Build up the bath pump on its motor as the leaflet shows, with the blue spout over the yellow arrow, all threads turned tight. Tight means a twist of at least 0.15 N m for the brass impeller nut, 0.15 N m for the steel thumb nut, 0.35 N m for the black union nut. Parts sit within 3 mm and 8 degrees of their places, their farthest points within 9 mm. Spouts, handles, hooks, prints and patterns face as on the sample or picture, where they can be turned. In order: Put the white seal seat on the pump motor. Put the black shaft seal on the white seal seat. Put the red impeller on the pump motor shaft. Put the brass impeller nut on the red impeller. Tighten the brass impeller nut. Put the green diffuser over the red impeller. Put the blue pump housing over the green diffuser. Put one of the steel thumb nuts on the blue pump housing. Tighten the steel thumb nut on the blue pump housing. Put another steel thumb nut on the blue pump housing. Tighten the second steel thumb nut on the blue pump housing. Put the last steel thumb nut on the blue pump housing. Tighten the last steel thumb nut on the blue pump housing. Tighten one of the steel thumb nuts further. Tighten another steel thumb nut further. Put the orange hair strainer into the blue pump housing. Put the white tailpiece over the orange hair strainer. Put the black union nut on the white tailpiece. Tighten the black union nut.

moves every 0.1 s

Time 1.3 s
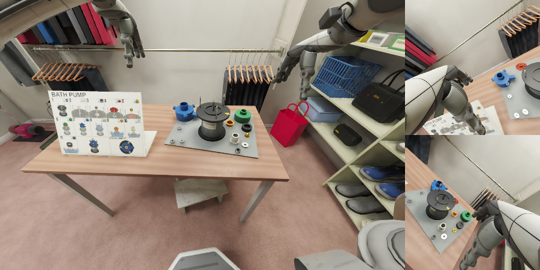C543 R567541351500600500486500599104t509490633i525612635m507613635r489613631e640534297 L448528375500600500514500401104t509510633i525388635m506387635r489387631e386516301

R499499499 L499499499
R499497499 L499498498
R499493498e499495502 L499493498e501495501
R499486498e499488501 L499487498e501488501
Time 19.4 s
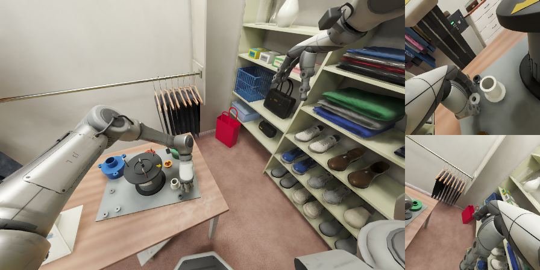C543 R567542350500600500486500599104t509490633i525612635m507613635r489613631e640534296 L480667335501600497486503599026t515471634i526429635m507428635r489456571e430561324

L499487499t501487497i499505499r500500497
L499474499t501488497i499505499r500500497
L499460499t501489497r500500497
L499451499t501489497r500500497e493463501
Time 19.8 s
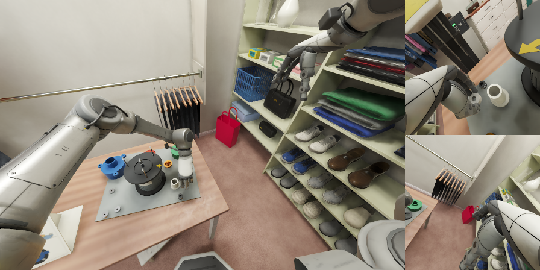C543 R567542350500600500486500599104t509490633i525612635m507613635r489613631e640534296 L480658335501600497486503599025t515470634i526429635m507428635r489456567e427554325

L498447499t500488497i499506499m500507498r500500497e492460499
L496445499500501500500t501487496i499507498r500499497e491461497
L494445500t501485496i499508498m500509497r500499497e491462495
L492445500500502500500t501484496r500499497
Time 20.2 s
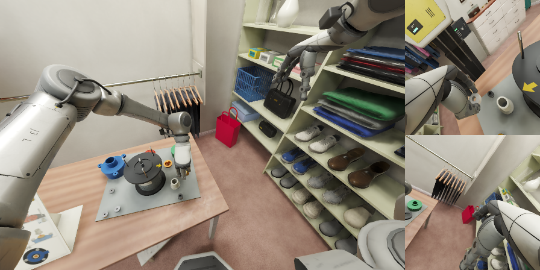C543 R567541350500600500486500599104t509490633i525612635m507613635r489613631e640534296 L478632336501600498487502599025t515470634i526430635m507428635r489455563e423535323

L490446500t501484496r500499497
L486448501500502501500t501484496
L475456503500502501500t501484496r500499498
L462466504500502500500t501484496r500499499
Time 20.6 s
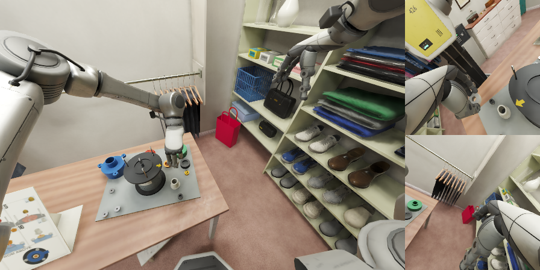C543 R567541350500600500486500599104t509490633i525612635m507613635r489613631e639534296 L471612337500600499490501600024t515470634i526430635m507428635r489454560e416521319

L452480506500502500500t501484496e473487487
L447491507500502500500t501484495e474493488
L446498507500502501500t501484495
L445500507500502501500t501484495
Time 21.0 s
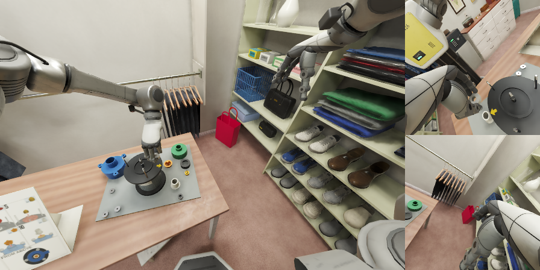C543 R567542350500600500486500599104t509490633i525612635m507613635r489613631e640534296 L450609340500600499493501600024t515469634i526430635m507428635r489454560e405517312

L447500507501502501500t501484496
L451502506501502500500t501484496m499509497
L464509503t501484496
L478515502500501501500t501484496e490518500
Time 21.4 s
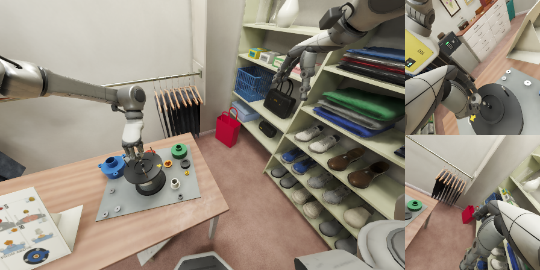C543 R567541350500600500486500599104t509490633i525612635m507613635r489613631e640534296 L433611342501600500495500600024t515470634i526430635m506428635r489454560e395518308

L492511501t500486496i499506498m500508497e496516503
L498505500t500489497i499505499m500506498
Lt500489497
Lt500489497
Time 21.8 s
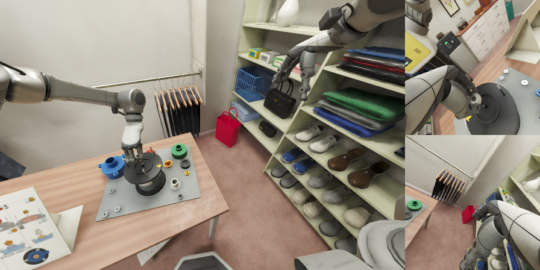C543 R567542350500600500486500599104t509490633i525612635m507613635r489613631e640534296 L431614343500600500495500600025t515470634i526430635m507428635r489454560e393522308

L499500498t500489498
L499506498499500500500t500489498
L500512498498500499500t500489497
L500515499498500499500t500489497
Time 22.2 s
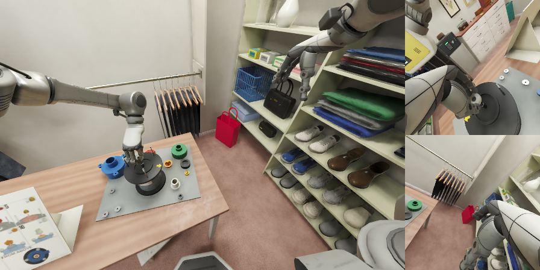C543 R567542350500600500486500599104t509490633i525612635m507613635r489613631e640534296 L432617342501600498495502600025t515470634i525430635m507428635r489454560e394524309

L499515499t500489497
L499509499t500489497
Lt500489497
L499502498t500487497m500507498
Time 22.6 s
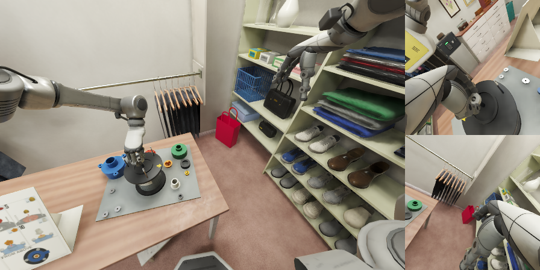C543 R567542350500600500486500599104t509490633i525612635m507613635r489613631e640534296 L431620343501600498495502600025t515470634i525430635m507428635r489454560e394527310

Lt500485496i499506498
Lt500488497i499505498m500506498
Lt500496499i500501499m500502499
Lt500501500i500499500m500499500
hold
Lt500501500i500499500m500499500
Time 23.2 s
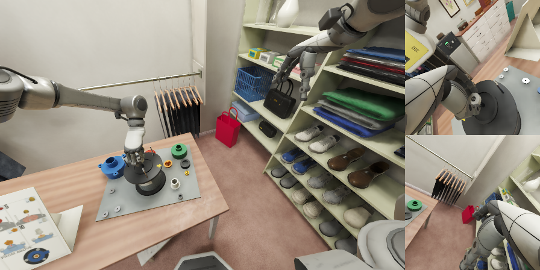C543 R567542350500600500486500599104t509490633i525612635m507613635r489613631e640534296 L431620343501600498495502600027t515472634i526429635m507427635r489454560e394527310

Lt500501500i500499500m500499500
L500499499t500502500i500498500m500498500
L500492499499500500500
L501485500497500501500t500501500
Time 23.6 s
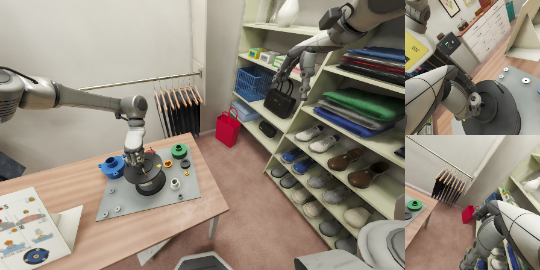C543 R567542350500600500486500599104t509490633i525612635m507613635r489613631e640534296 L432619342501600497495503600031t515473634i526428635m507426635r489454560e394526310

L500487500i500498500r500502504
L500495499499500500500r500501506
Lr500501506
Lr500501506
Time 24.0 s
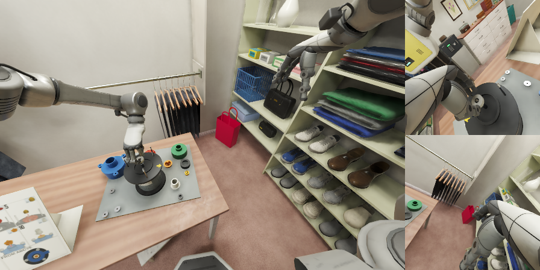C543 R567542350500600500486500599104t509490633i525612635m507613635r489613631e640534296 L432617343500600495495505600032t515474634i526426635m507425635r489455565e395526310

L499499499t500499500m500501500r500501506
Lt501495500i500504500m500504500
Lt501492500i500507500m500508500
Lt500499500i500501500m500499500
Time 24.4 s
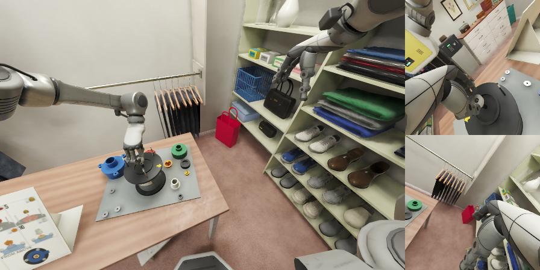C543 R567542350500600500486500599104t509490633i525612635m507613635r489613631e640534296 L432616343500600495495505600025t515470634i526429635m507429635r489456571e395526310

Lt501489497i499504499m500505498r500500499
Lt500501500i500500501m500501500r500501500
Lt500498501i500503501m500504501
Lt500501502i501503501m500502502r500500501
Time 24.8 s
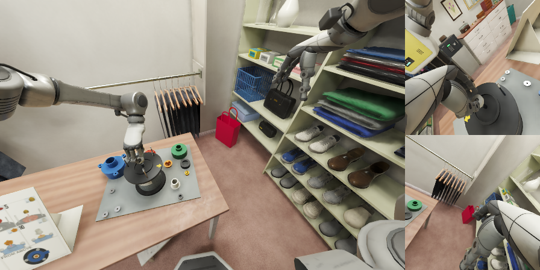C543 R567542350500600500486500599104t509490633i525612635m507613635r489613631e640534296 L432616343500600495495505600019t516466634i525431636m507432635r489457571e395526310

Lt500498501i500504500m500503501
Lt501487496i499508497m500507497r500499499
Lt500498500i500501500m500502500r500500499
Lt500501500r500501500
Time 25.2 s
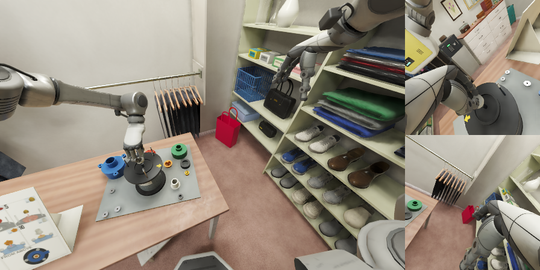C543 R567542350500600500486500599104t509490633i525612635m507613635r489613631e640534296 L432616343500600495495505600005t517459633i525438634m507437634r489456571e395526310

L499501498r500500501
L499507498m500499500
L499515499
L499519499
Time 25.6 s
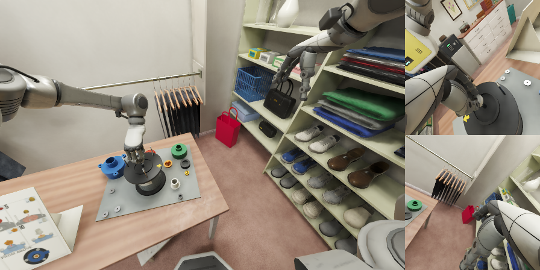C543 R567542350500600500486500599104t509490633i525612635m507613635r489613631e640534296 L432618343500600495495505600013t516464634i526435636m507436634r489456572e395527311

L499525499
L498531499m500498502
L498533499m500496503
L498533499t500499500i499501499
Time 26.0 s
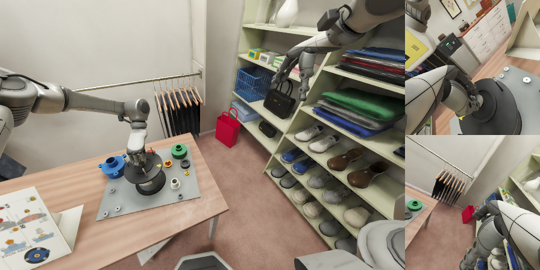C543 R567542351500600500486500599104t509490633i525612635m507613635r489613631e640535297 L431624344500600495495505600012t516464634i526435635m506438633r489456572e395532313

L498530498t500493499i499504499m500499501r500500498
L498523498t501487497i499508498m500503500r500500497e506512505
Lt502480493i498511497m500506498r500500497e505508504
Lt502481493r500500497
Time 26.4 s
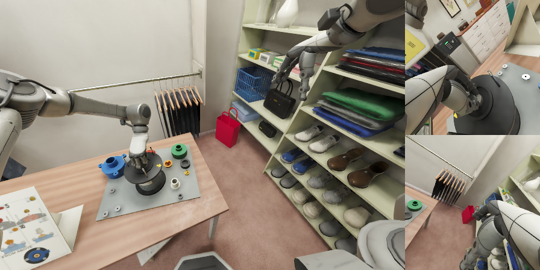C543 R567542351500600500486500599104t509490633i525612635m507613635r489613631e639534297 L431629344500600495495505600010t516463634i526435636m506439633r489456569e397534314

Lt501484495i498510497m500503500r500500497
L498511497t501487496i498509497m500501500
L498501497t500493497i499504498m500497501r500500499
L498486498t499504500i499496500m500490503r500500503
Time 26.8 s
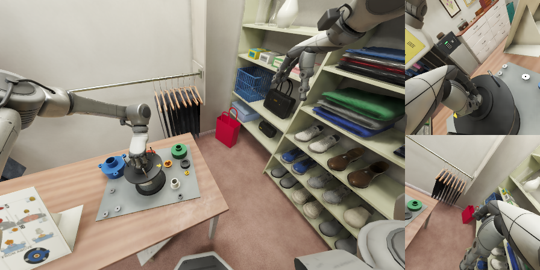C543 R567542351500600500486500599104t509490633i525612635m507613635r489613631e640534297 L431629343500600495495505600009t516463634i526435635m506439633r489456566e396533313

L499466498t498511501i500490500m500485503r500500505
L503450496500502500500t498514502i500488501m500487502
L516454488501506500500t498510501
L531468482501509500500i500497500
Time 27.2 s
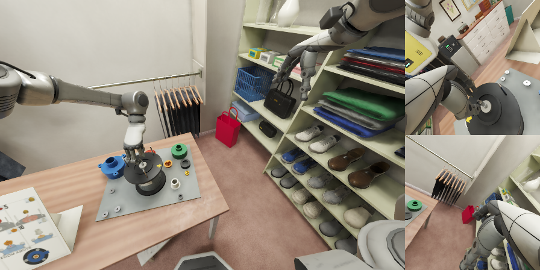C543 R568541350500600500486500599104t509490633i525612635m507613635r489613631e640534296 L434613341500600496499504600033t515474634i526424636m506424636r489456571e396523310

L543484478501511500500e521485507
L548495476500512500500e529490512
L550501474500512500500
L550504473501512499500
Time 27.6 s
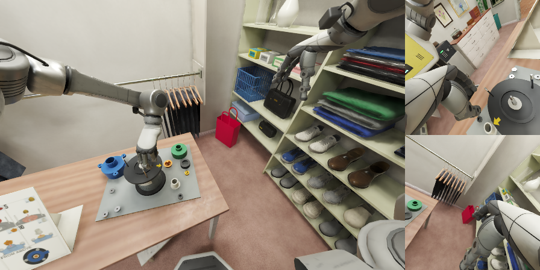C543 R567542351500600500486500599104t509490633i525612635m507613635r489613631e640534296 L453610332499600497515503599035t514475634i526424635m506423636r489456571e405517313

L547513474501512499500
L541524477501512499500
L530538483501512499500
L520548488501512499500
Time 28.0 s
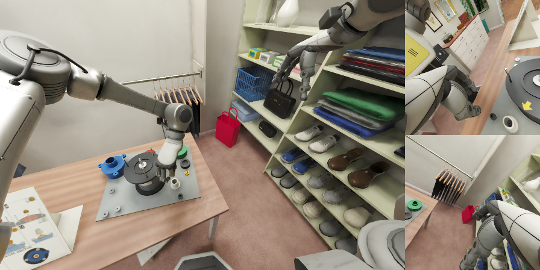C543 R567541350500600500486500599104t509490633i525612635m507613635r489613631e639534297 L470619324499600499533501595035t514475634i526424635m506423636r489456571e419522320

L510554493501511499500e527536514
L505555496501510499500e523537511
L503555496501507499500e517538508
L503552496e514541506
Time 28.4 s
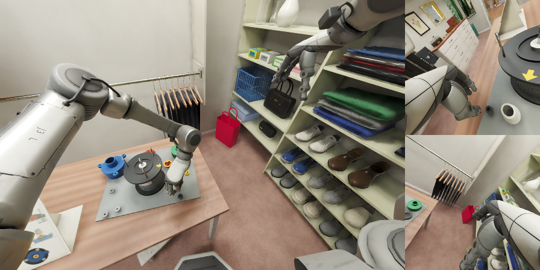C543 R567541350500600500486500599104t509490633i525612635m507613635r489613631e639534296 L474642322499600500545501589035t514475634i526424635m506423636r489456571e429537325

L502542497e510533504
L501531498
L501516498
hold
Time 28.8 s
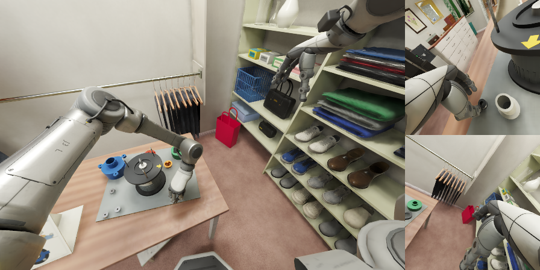C543 R567542350500600500486500599104t509490633i525612635m507613635r489613631e640534296 L475657321499600500546501589035t514475634i526424635m506423636r489456571e432549325

L499499499
hold
hold
hold
L499510500
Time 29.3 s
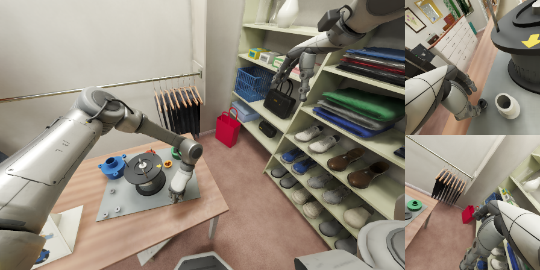C543 R567542350500600500486500599104t509490633i525612635m507613635r489613631e640534296 L475657321500600500546500589035t514475634i526424635m506423636r489456571e432549326

L499521500
L499526499
L499522499
L500514499
